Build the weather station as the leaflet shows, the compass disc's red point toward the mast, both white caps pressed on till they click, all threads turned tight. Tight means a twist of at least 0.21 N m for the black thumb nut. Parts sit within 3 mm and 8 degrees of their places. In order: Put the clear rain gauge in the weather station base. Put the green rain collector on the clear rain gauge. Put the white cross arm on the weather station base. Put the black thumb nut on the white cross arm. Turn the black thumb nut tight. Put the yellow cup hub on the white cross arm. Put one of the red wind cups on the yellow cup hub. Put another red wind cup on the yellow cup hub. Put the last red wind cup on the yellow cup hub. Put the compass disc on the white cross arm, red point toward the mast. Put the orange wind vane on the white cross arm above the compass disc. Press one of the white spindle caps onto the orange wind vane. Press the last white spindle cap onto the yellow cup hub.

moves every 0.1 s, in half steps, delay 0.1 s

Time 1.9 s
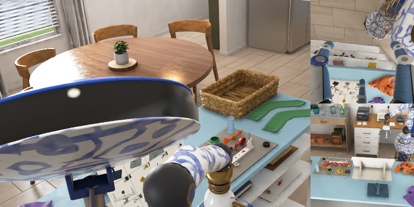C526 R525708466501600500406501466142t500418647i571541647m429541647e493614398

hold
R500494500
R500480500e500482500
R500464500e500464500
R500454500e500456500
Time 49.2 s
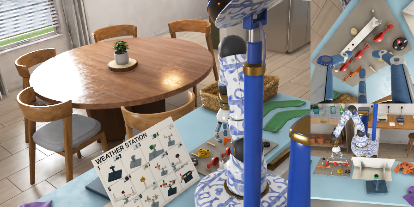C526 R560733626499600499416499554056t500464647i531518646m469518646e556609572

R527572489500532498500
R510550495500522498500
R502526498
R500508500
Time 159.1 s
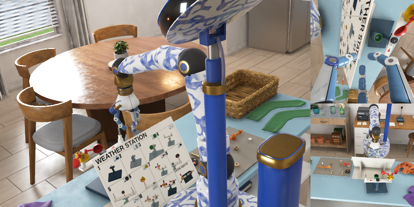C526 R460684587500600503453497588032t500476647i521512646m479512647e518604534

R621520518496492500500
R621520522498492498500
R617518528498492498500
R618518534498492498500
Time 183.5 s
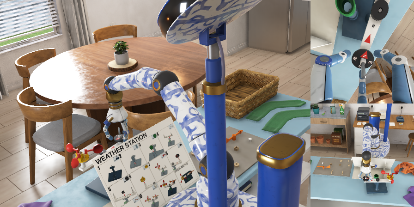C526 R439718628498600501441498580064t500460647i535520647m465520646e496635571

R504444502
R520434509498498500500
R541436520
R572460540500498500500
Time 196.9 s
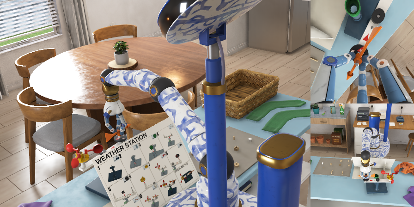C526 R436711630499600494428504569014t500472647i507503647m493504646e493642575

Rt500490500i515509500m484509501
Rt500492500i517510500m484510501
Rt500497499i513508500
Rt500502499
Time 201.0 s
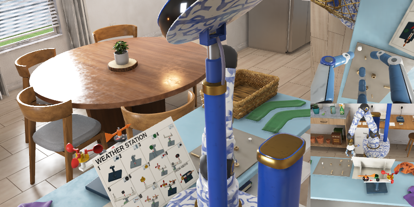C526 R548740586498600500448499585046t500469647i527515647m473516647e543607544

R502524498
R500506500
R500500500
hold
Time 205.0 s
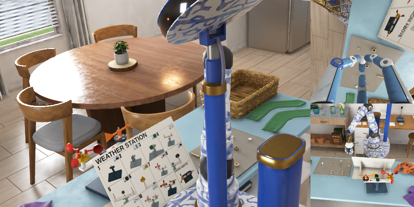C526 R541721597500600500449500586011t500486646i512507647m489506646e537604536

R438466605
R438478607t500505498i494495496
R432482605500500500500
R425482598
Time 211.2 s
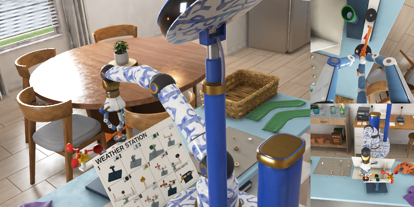C526 R438706628501600495449505586020t500482646i516509645m484508646e493638572

Rt500498501i502501501m498502501
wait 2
R500478500t500496500i504502500m496503500
R506460502
R537470514
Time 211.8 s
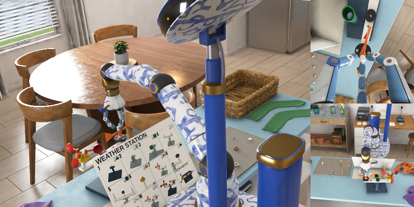C526 R438703628501600495449505586027t500479646i519511646m481510646e493638572

R571490528500498500500e550478509
R598508539t500499500
R610520544500498500500
R614526546500496500500
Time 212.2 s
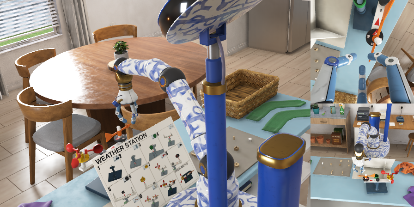C526 R455702635501600495448504585032t500476646i521512646m479512646e502633573

R616530546
R616532546502498500500
R614532544502498500500
R614530540502498500500
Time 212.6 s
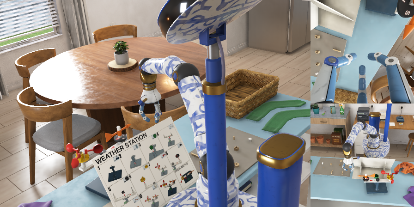C526 R480709646500600496446503584032t500476646i521512646m479512646e515631576

R616530538502496500500
R616530534
R619532530500498500500
R621534524500498500500
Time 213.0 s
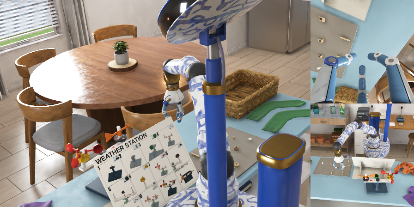C526 R506716654500600497444503583032t500476646i521512646m479512646e526633579

R621532520502498500500
R621532514502496500500
R622532510
R622532504502498498500e562520503
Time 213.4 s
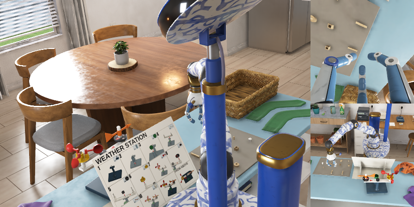C526 R533723659499600498442502581032t500476646i521512646m479512646e538637582

R624532503502498498500
R622530500502496500500
R622532500
R620536500500498500500
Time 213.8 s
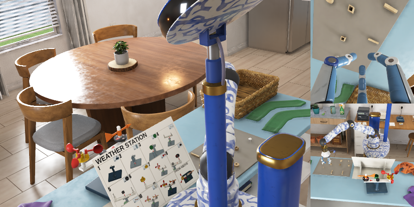C526 R560730660499600499440501580032t500476646i521512646m479512646e552642583

R616540500500498500500
R608548500502496498500
R594554499
R564550501502498500500
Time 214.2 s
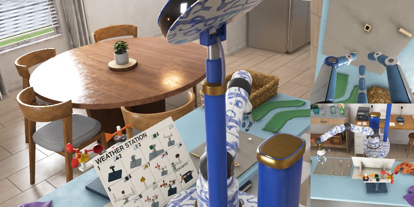C526 R585740660499600499439500579032t500476646i521512646m479512646e563654584

R532542502
R510522501
R502506500
hold
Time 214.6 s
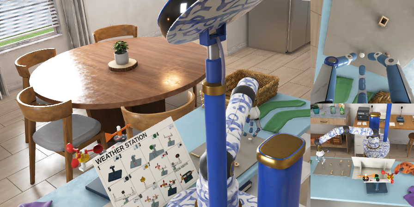C526 R591747660499600499438500579032t500476646i521512646m479512646e568663585

hold
R500514502502500498500t500502500i499499500m502499500
R502528502i498499499m503499499
R500532500502500498500t500506498i493496497m508495497
R498528500t500499500i500500501m500500501
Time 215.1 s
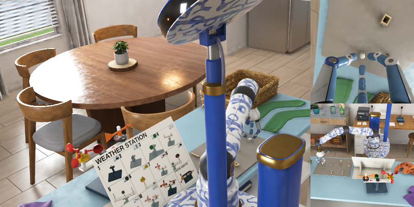C526 R592750660500600500438499579030t500477646i520511646m480512646e568664586

R498520500t500504499i496498499m505497499
R500514500t500499501i502501502m498501502
R500508500t500502500i498499499m503498499
Rt500498501i502501501m497502501
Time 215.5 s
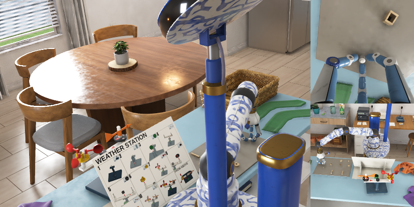C526 R592755660500600501438499579022t500480645i517510645m484509646e568665586

hold
hold
Rt500504501i497498501m503498501
Rm504498500
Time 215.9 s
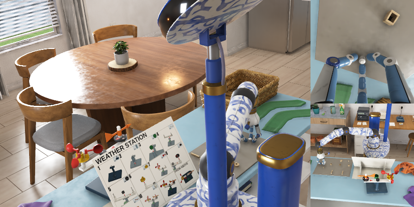C526 R592756660500600501438499579026t500479646i518511646m482511646e568666586

Rt500505500i496498500m505497500
Rt500506500i495497500m505497500
Rt500506500i495497500m505497500
Rt500506500m505497500
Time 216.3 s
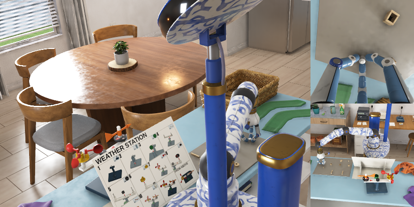C526 R591755660500600501438499579016t500484647i515508647m486508647e568666586

Rt500502498i497499498m503498498
Rt500505497i493496496m507496496
Rt500506496i492496495m508495495
Ri493496496
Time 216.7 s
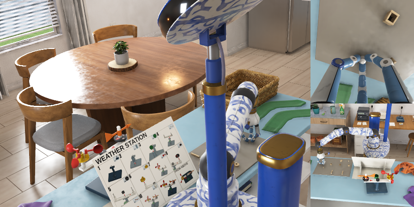C526 R591755660500600501438499579012t500486647i513507647m488507647e568666586

Rm507496496
hold
hold
R500486500
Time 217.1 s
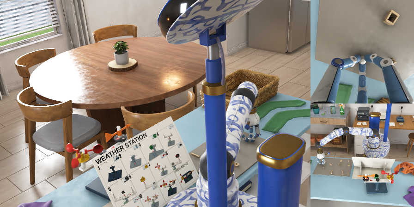C526 R591756660500600501438499579011t500487646i512507646m488507647e568666586

R500468500
R494442500
R482422497
R456410496500498500500
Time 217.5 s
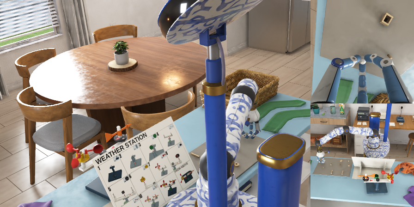C526 R591749660500600501438499579011t500487646i512507646m488507647e567661585

R432410494
R412424491
R398442491500498502500
R386456492
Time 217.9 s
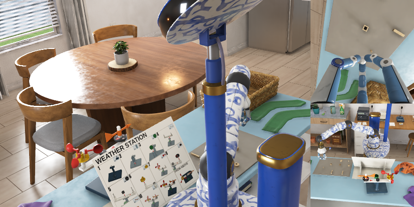C526 R577730659501600502437499578011t500487646i512507646m488507647e560645581

R380468492498498500500e455458488
R380476490498498500500
R380478492
R380478492500498502500
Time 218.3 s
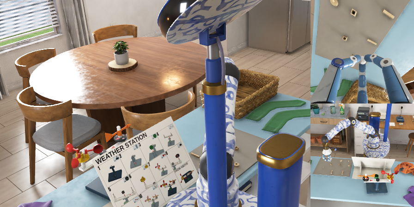C526 R552722657501600502436499577011t500487646i512507646m488507647e550634578

R380478492500496500500
R382476492
R380478490500498500500
R382478488
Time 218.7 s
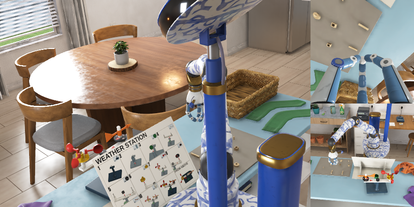C526 R528718655501600502435499576011t500487646i512507646m488507647e538630577

R381478484500498502500
R383478476
R383476470500498500500
R386476462500496500500
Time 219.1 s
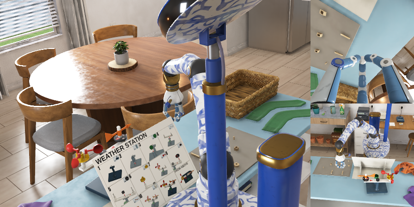C526 R499713650500600502434499575011t500487646i512507646m488507647e526628575

R388476456
R393478448502498500500
R395478440
R397476435500498500500e465488476
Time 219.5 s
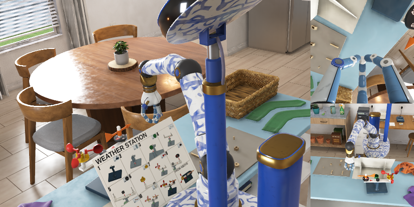C526 R475708641501600503432498573011t500487646i512507646m488507647e515626571

R401478431
R404478429500498502500
R404478427
R404478427500498500500
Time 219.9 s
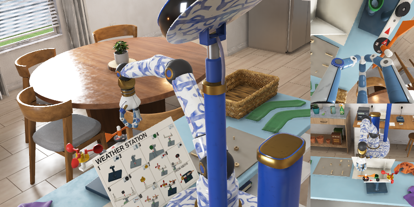C526 R453703625501600503431498573011t500487646i512507646m488507647e507623565

R404478429500498500500
R404478427500498500500
R404480427500496500500
R404482427
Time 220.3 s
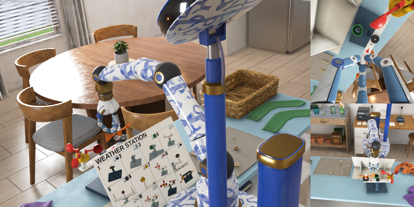C526 R431698609501600504430498572011t500487646i512507646m488507647e497623559

R404486429500498502500
R407496431
R419510438502498500500
R446522457
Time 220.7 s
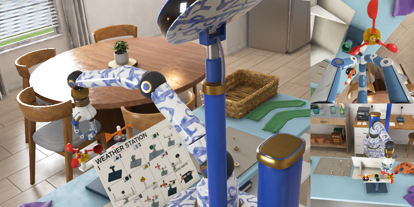C526 R411695593501600503429498570011t500487646i512507646m488507647e483629555

R471528478
R488518493
R498506498
hold
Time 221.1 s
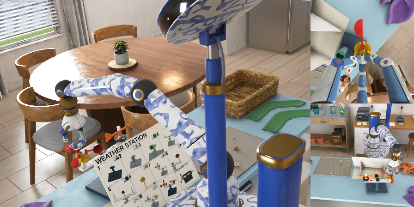C526 R403700586501600504429498570011t500487646i512507646m488507647e477633553

hold
R500508500500500502500
R502516498502500504500
R502514498
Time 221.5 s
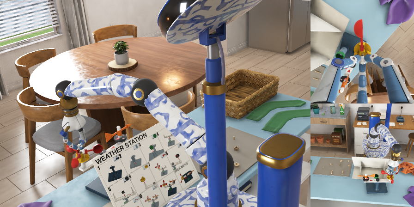C526 R402701586500600504429497570011t500487646i512507646m488507647e478633553

R502510500
R500510502
R500508502
R500504500
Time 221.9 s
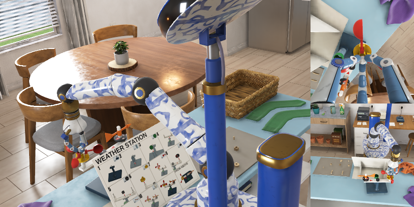C526 R403704586499600505429496570011t500487646i512507646m488507647e478632553

hold
hold
hold
R502504500t500510495i487491492m514491491
R502510500t500517491i478486485m523486484
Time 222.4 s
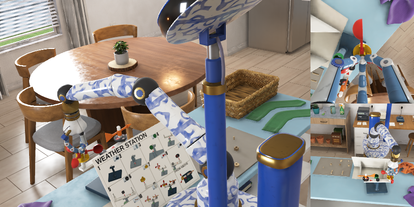C526 R403704586499600505429496570011t500487646i512507646m488507647e478632553

R500514500500500502500t500522487i473484479m527483478
R500514500
R500512500i474485481
R500514500m525483480
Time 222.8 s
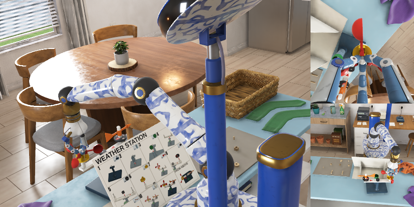C526 R403706586498600505429495570009t500488646i511507645m490507645e479632553

Ri475484481
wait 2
R500504500
R500496500
R500496498
